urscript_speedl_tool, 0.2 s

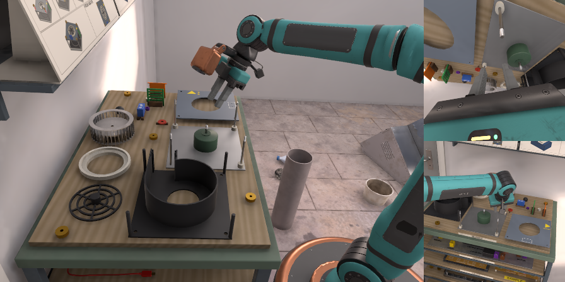R 39 429 859, -44 89 -13, 49 11 -87, 34. Camera 560, 4 56 83, 100 -7 0

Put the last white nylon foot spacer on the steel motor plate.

speedl(in_tool([-0.039, -0.262, 0.038, 0.04, -0.06, -0.75]), a=5)
rq_move(175)
